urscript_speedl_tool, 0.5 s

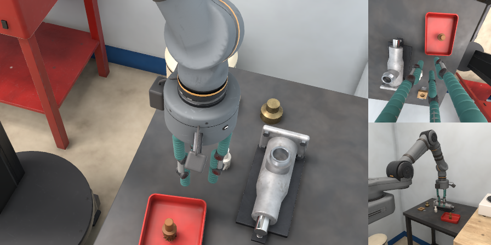R 19 692 431, -1 100 0, -80 -1 -60, 36. Camera 792, 0 80 61, 100 0 0

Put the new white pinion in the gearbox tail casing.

speedl(in_tool([-0.051, -0.150, 0.037, -0.01, 0.01, -0.05]), a=5)
rq_move(184)
